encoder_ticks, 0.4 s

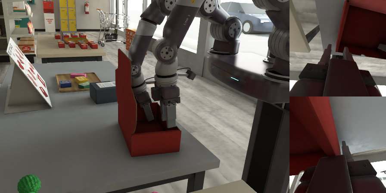R joints -9 56 21 83 4 42 4, 396 -125 23, -36 -2 -93, 4 -100 0, 28. L joints -9 33 21 103 3 31 8, 399 128 123, -13 -1 -99, 3 -100 1, 40. Torso joints 755. Base. Camera 659 834 472, -23 -91 -34, -97 23 4
1944,2683,2283,2988,2089,2526,2090,28,1944,2421,2288,3215,2085,2402,2138,40,755,0,0,2048

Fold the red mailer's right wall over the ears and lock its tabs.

1948,2724,2269,2951,2094,2578,2087,40,1944,2422,2286,3212,2085,2406,2139,40,754,0,0,2048
